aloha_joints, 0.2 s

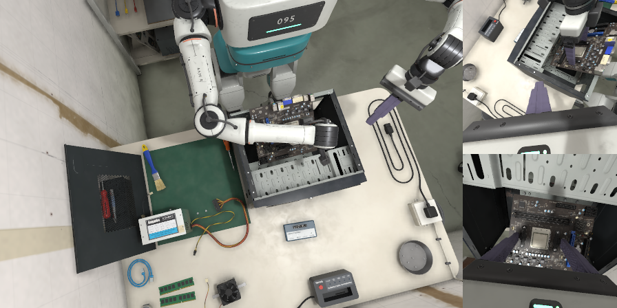R joints 80 7 -83 79 -79 100 74, 369 20 890, -39 0 -92, 1 -100 0, 112. L joints 79 71 -64 121 -83 81 -4, 430 231 1001, 24 -34 -91, -81 -58 0, 0. Torso joints 343. Base. Camera 609 -260 1802, -22 5 -97, 25 97 -1
[1.380, 1.242, -1.113, 2.120, -1.445, 1.405, -0.074, 0.00, 1.392, 0.117, -1.456, 1.382, -1.381, 1.749, 1.288, 0.87, 0.343, 0.000, 0.000, 0.000]

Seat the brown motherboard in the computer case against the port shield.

[1.380, 1.243, -1.113, 2.121, -1.444, 1.404, -0.075, 0.00, 1.348, 0.074, -1.477, 1.228, -1.369, 1.760, 1.185, 0.80, 0.344, 0.000, 0.000, 0.000]
